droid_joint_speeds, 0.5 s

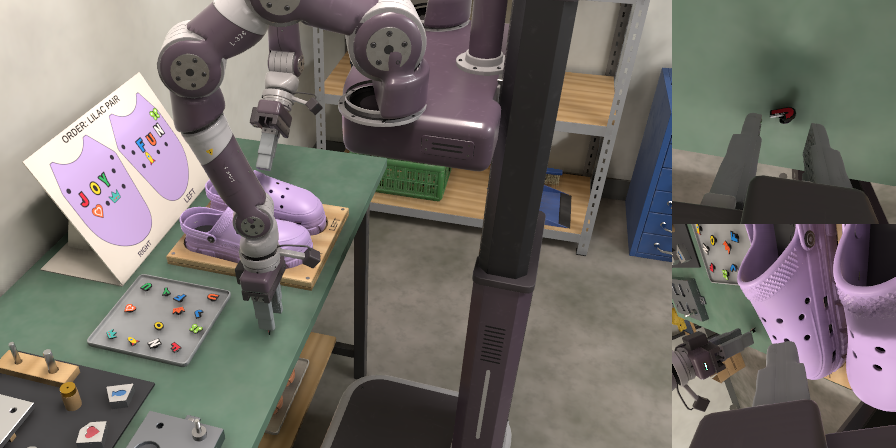R joints -1 52 45 84 -90 -45 88, 366 -27 171, -2 71 -70, 4 -70 -71, 0. L joints 22 61 55 84 0 -17 -17, 241 261 40, -5 -2 -100, 7 -100 2, 34. Torso joints 932. Base. Camera -174 1099 903, 26 -77 -58, -95 -31 -1

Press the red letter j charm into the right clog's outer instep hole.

[0.00, 0.00, 0.00, 0.00, 0.00, 0.00, 0.00, 1.00, 0.03, 0.42, -0.58, -0.35, 0.08, 1.32, 0.55, 0.64, 0.000, 0.000, 0.000, 0.000]
